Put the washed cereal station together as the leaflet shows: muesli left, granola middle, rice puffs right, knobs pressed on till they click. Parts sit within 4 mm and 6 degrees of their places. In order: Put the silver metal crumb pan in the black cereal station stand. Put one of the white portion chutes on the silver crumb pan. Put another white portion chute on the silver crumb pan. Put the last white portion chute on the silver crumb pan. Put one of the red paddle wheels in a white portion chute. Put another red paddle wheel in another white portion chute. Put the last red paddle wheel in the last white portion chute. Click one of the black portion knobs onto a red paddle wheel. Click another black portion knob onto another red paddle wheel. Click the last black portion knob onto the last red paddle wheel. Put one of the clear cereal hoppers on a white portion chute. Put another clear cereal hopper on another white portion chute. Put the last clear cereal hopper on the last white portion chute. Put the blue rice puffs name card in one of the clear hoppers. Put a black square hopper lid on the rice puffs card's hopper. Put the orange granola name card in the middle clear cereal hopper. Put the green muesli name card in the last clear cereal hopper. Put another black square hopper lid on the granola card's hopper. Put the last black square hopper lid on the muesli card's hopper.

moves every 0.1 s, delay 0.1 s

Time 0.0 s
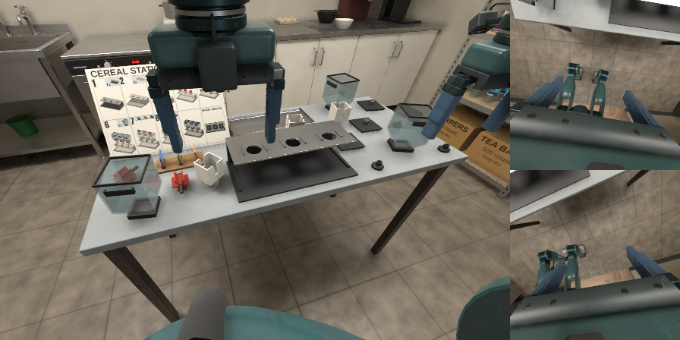C541 R586547331501600499598500518110e617493263 L489539312499600499598501519110e419494287

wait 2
L503501499499499498500
L507502497497498495500
L512503494494497492500e498504502
L516503492492496490500e498505502
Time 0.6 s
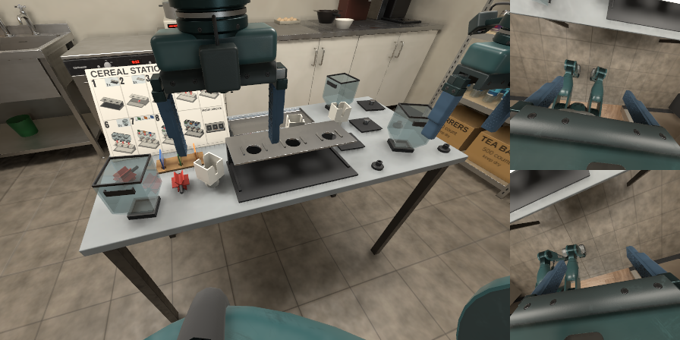C541 R586547331501600499598500518110e617493263 L491540311504600496598497521110e418495288

L521502490490495487500e497507503
L526501489487493484500e496510505
L530497488484490481500e495512506
L533493488481488479500e493515506
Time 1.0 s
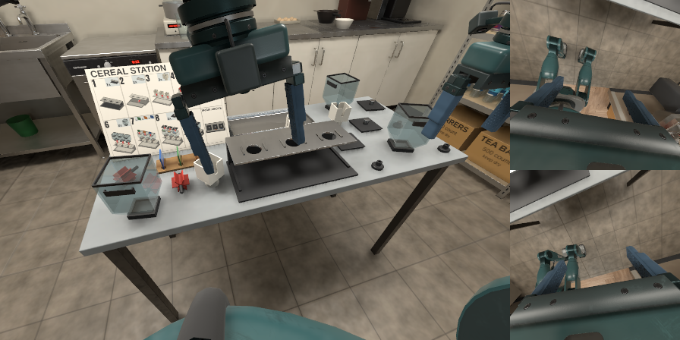C541 R586546331501600499598500518110e617493263 L501540306525595482593482531110e417498289

L535487490479485477500e493516506
L536480494476482476500e493517506
L535473499472480475500e492519506
L533467508468478475500e492521506
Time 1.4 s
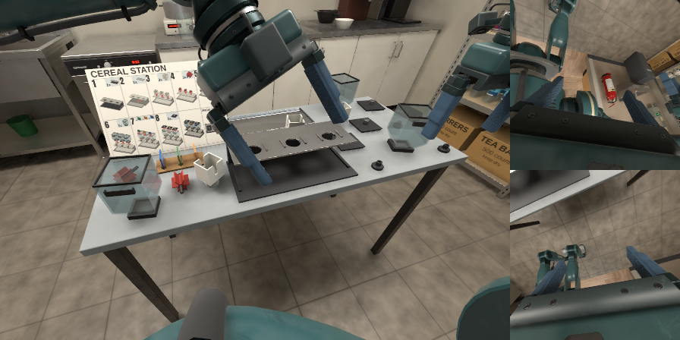C541 R586547331501600499598500518110e617493263 L516534303560572464573468560110e415504292

L529463519465475475500e492523506
L523461531461473475500e491525505
L515461545457471475500e490527504
L506468559454470477500e492527504
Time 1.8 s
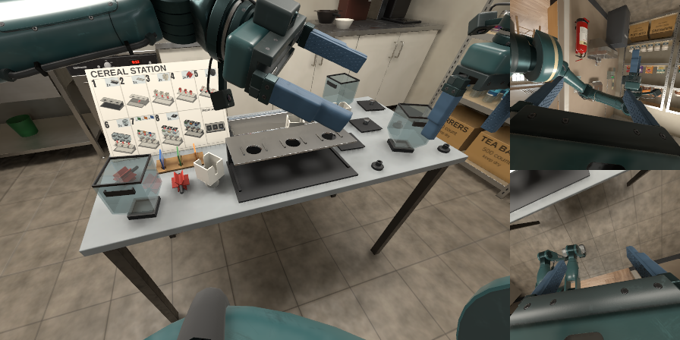C541 R586547331501600499598500518110e617493263 L527518312592524468535491593110e411513294

L495478571451468479500e490527502
L485493580448468481500e490529501
L474511586444468481500e490531500
L465533586443469483500e491531499
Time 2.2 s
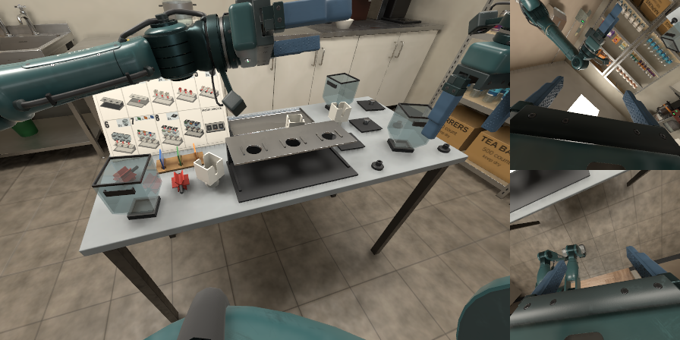C541 R586546331501600499598500518110e617493263 L524511343598486512498556583110e408524295

L459554580442469486500e492529498
L455570571442469488500e493527497
L453578557445470490500e496524498
L454580542450472494500e499519499
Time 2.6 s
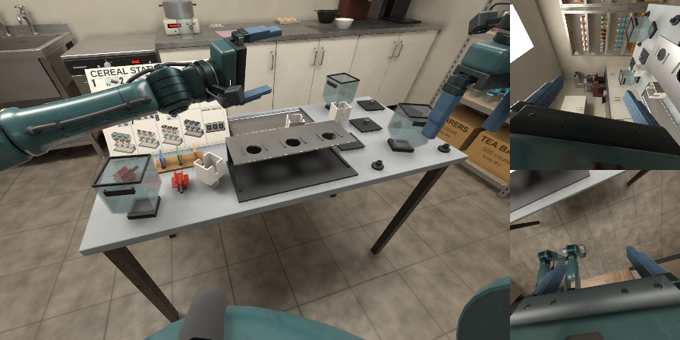C541 R586546331501600499598500518110e617493263 L507535375579501561491599510110e404536294

L455577529454474498500e500514499
L456570517457475501500e503509501
L459563506460477503500e503505501
L463555496464480504500
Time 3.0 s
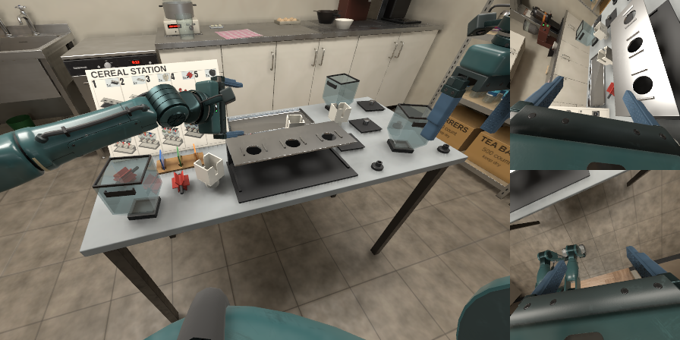C541 R586547331501600499598500518110e617493263 L488567386553545572503583445110e404543294

L465548488466482505500
L467537484468483507500
L470527482472485508500
L472517482475487509500e510496505
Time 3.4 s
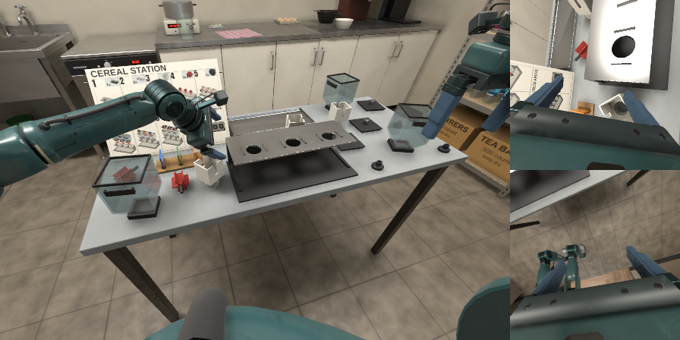C541 R586546331501600499598500518110e617493263 L473585381531580552517549415110e406542295

L474508483478489509500e510493505
L476502483480490508500e510489506
L479497483482491508500e510488505
L482494483484493507500e510490505
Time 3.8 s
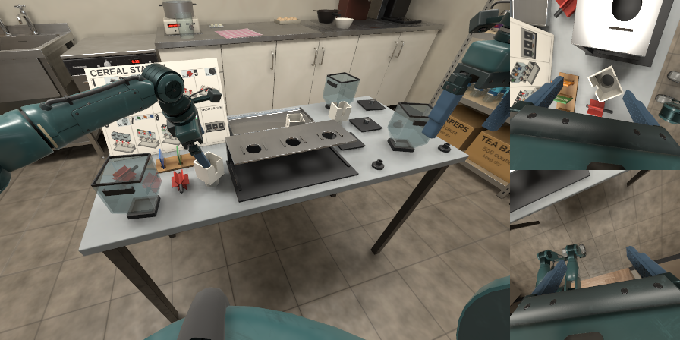C541 R586546331501600499598500518110e617492263 L463587373514595528527524407110e410537297

L485492484486494507500e509492504
L488493485488494506500e508493503
L490493487489495505500
L491493489491496504500
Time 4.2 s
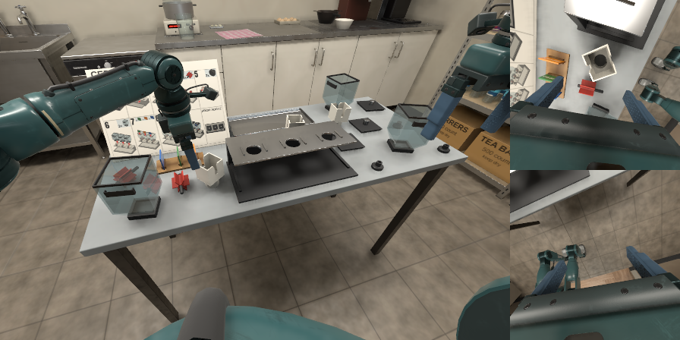C541 R586547331501600499598500518110e617493263 L457585367503600510534508406110e413535299

L494494491493497503500
L496495494495498502500
L498497497
L499499499
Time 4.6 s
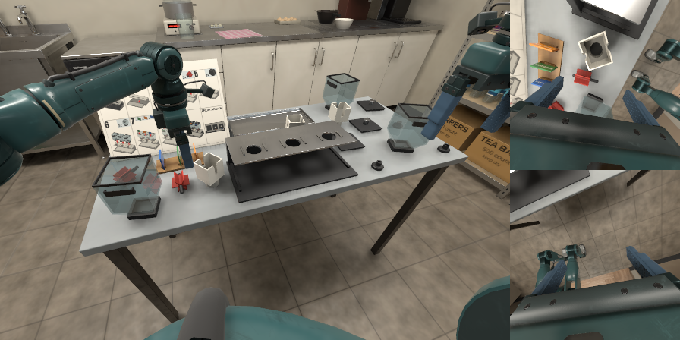C541 R586547331501600499598500518110e617493263 L454582363499600500538500407110e415533299

hold
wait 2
R501500501501501501500
R503500502502502502500
R507501504503504503500
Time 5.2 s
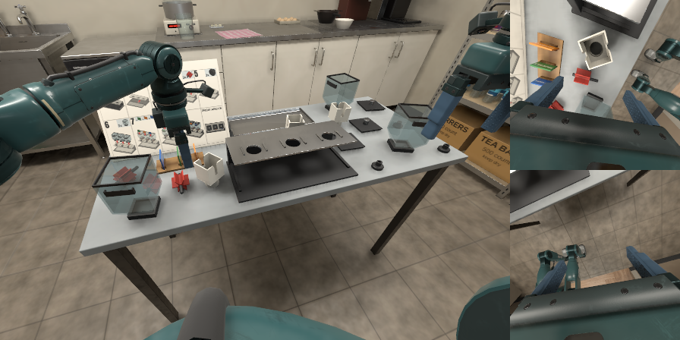C541 R586547331500600500598500518110e617493263 L454582363499600500538500407110e415533299

R509502507504507505500
R511503509506509507500
R512504511507510509500
R513506513508511510500
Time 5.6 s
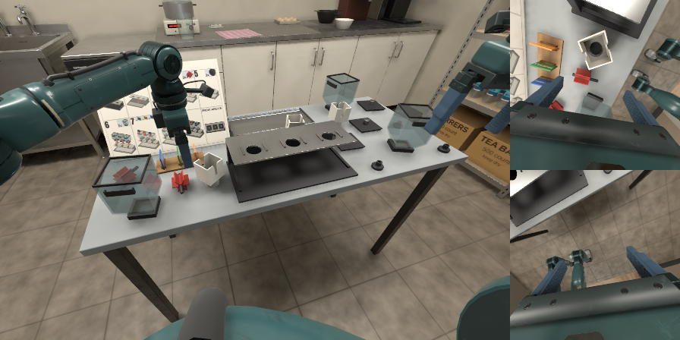C541 R589547334493600506599506509110e621498260 L454582363499600500538500407110e415533299

R513508516508512511500e515531494
R511510518508512513500e515537497
R507512522508512514500e513539500
R502513525508512515500e510539505
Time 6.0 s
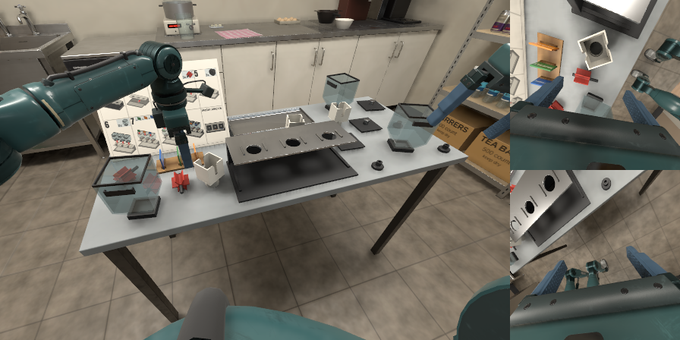C541 R594551340479596520597523494110e627511258 L454582363499600500538500407110e415533299

R497513529508511516500e508544509
R490513533508510516500e504543517
R481513536507508516500
R473512538505506515500
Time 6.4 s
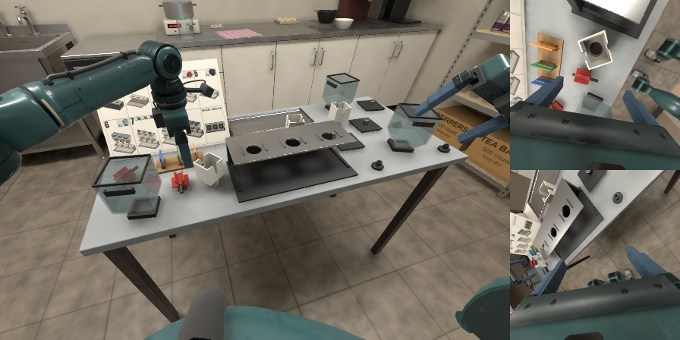C541 R593556352462586535587545483110e630529262 L454582363499600500538501407110e415533299

R466510538505503513500e490538534
R460508537504499510500e487521533 L500500500
R455505533504496505500e483511538
R450507530503493501500e479512540
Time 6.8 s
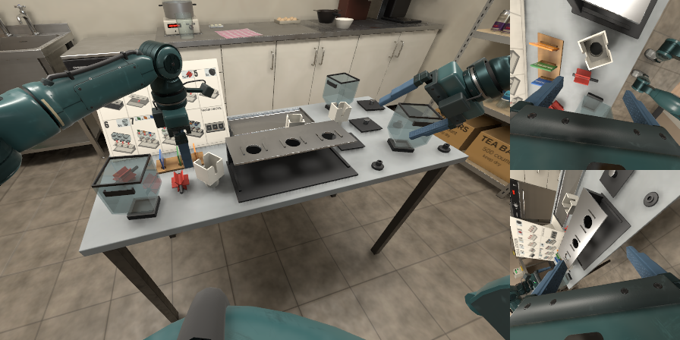C541 R579561368449575542576562483110e626544276 L454582363499600500538501407110e415533299

R448506526503490497500e476505541
R451504522503488493500e474498540
R453501519504488489500e473492537
R457500517505488486500e473488533
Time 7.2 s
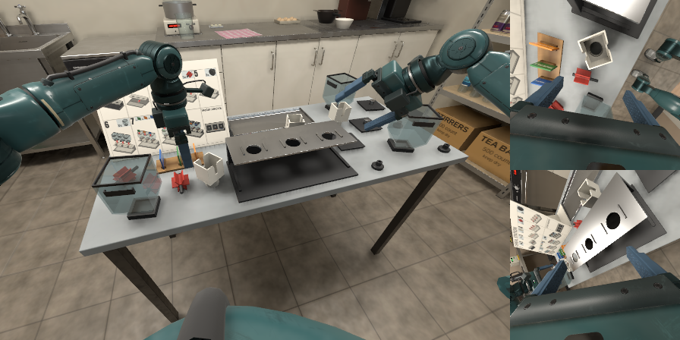C541 R557563379446575538580560496110e616546293 L454582363499600500538500407110e415533299

R461497516506488485500e473482530
R467494516507489484500e473479527
R473491515508490483500e475478523
R479490514508492483500e476478518
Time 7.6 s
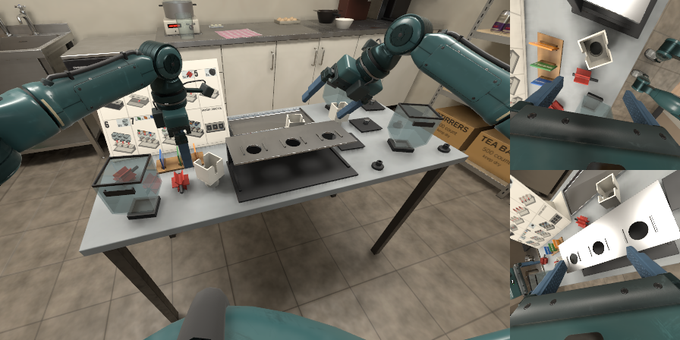C541 R541562386457583536590541515110e604539307 L454582363499600500538500407110e415533299

R484489513507494484500e479477513
R488487512507495485500e480479512
R491487510506496487500e483480508
R493488508506496489500e486481506
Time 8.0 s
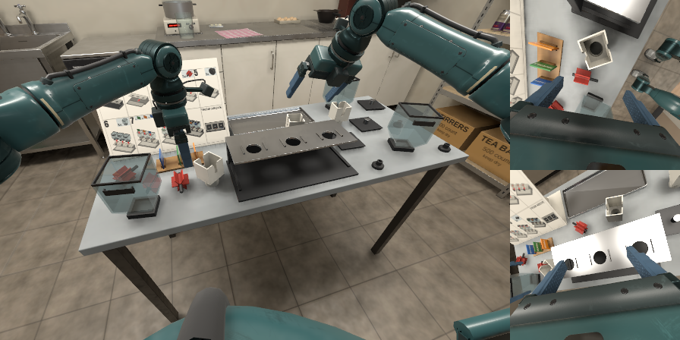C541 R534557392473587541595516528110e594530313 L454582363499600500538500407110e415533299

R496491507505497491500
R497492505503498494500
R499496502502500496500
R500498501501500499500
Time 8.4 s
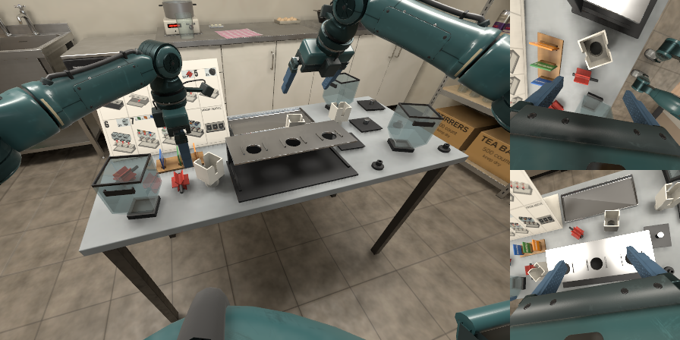C541 R531552395483587546594501533110e589524315 L454582363499600500538500407110e415533299

hold
hold
hold
hold
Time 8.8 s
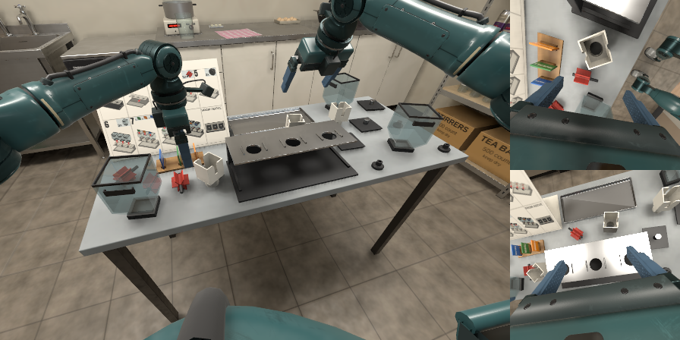C541 R531552395484587547594499533110e589524315 L454582363499600500538500407110e415533299

B505497495
B515492486
B527486476
B537481468
B544477460
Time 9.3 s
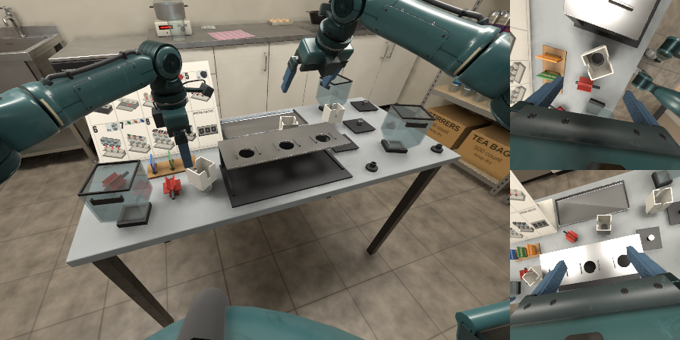C541 R531551395484587547594499533110e589524316 L454582363499600500538501407110e415533300

B551472453
B556469449
B558468447
B558468447
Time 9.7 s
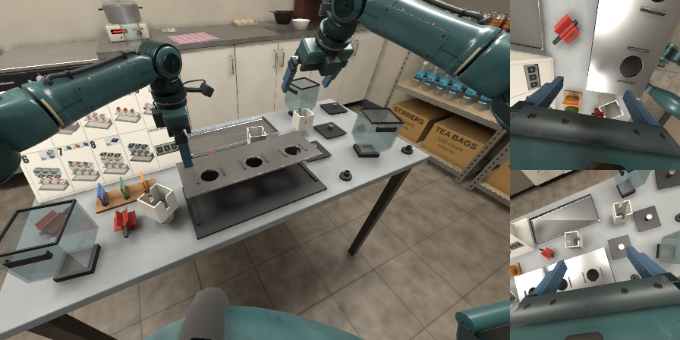C541 R532551395484587547594499533110e589524315 L454582363499600500538500407110e415533299

B557468448
B553470451
B548473455
B541478462
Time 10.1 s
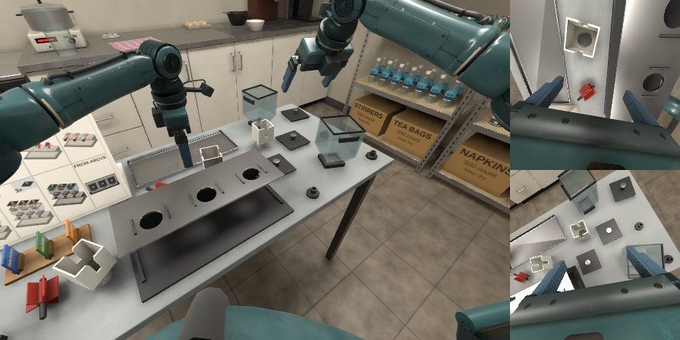C541 R531552395484587547594500533110e589524315 L454582363499600500538500407110e415533299

L499499499500500500500 B532484471
B522489480
B511494489
hold
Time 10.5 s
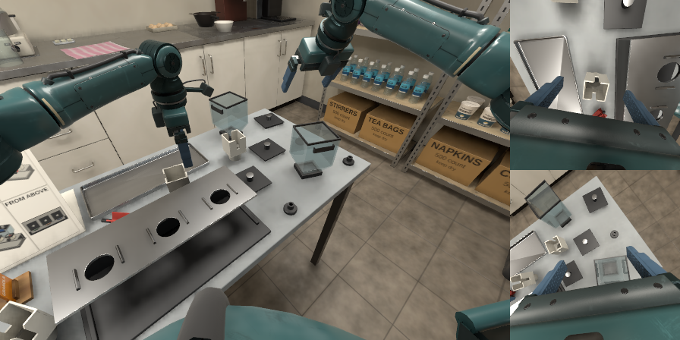C541 R531552395484587547594500533110e589524315 L454582363499600499538500407110e415533299

hold
hold
hold
hold
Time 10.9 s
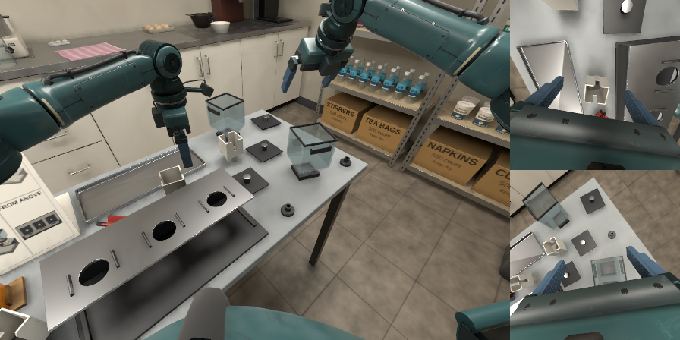C541 R531552395484587547594499533110e589524315 L454582363499600500538500407110e415533299

hold
R499500500500500500470 L499500500500500500460
R493500501500499500500 L494499499500498500460
R484500502501498501500 L486498497500496500460
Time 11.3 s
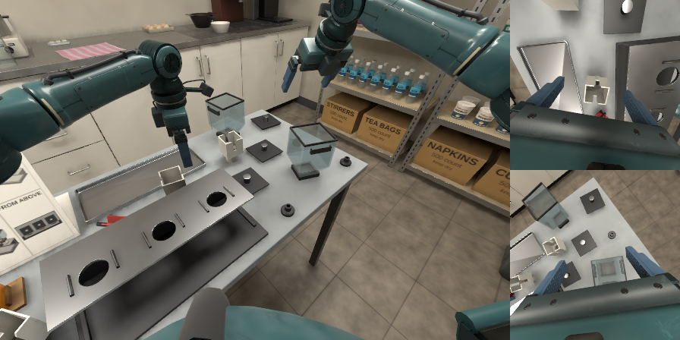C541 R531552395484587547594500533103e589524315 L454582363499600500538500407103e415533299

R469500504502496501500 L474497494500494500460
R457502506503495501500 L464497492500491500460
R448507508503494501500 L453497489500488499460
R445514509504493502500 L448497488499487499460
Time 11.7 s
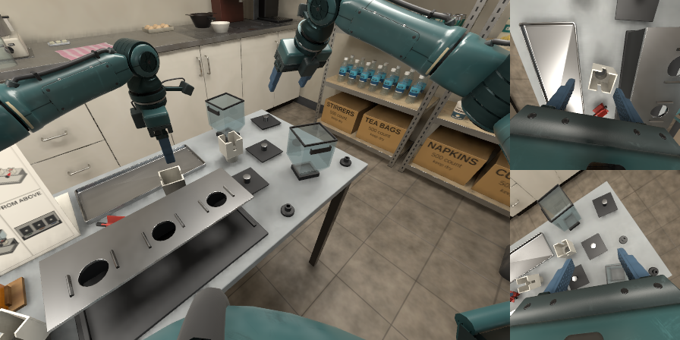C541 R517552397480585549592500539080e582524319 L442580361499600500548500412067e407533296

R447526508504492502500e469511510 L451497488499488500460e471497481
R452536507505492503500e474514508 L459499490500490500468
R457544507505493502500e476522506 L469499493500492500500
R461547507505493502500e475526506 L480500496500495500500
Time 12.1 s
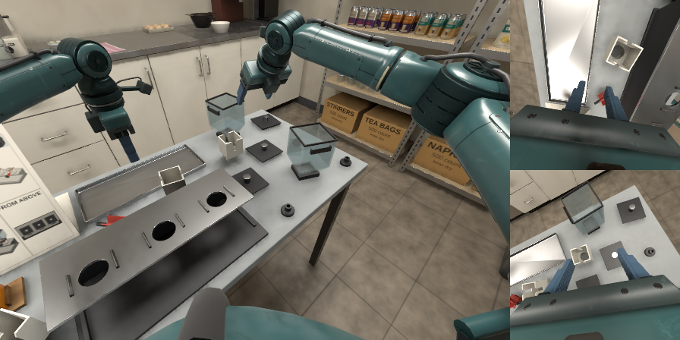C541 R495564401472581551587500549080e568528323 L422579356500600500562500421031e394532288

R465546506505493502500 L491500499
R470540505504494502500
R479527504503496501500 L500499500
R487518502502498501500
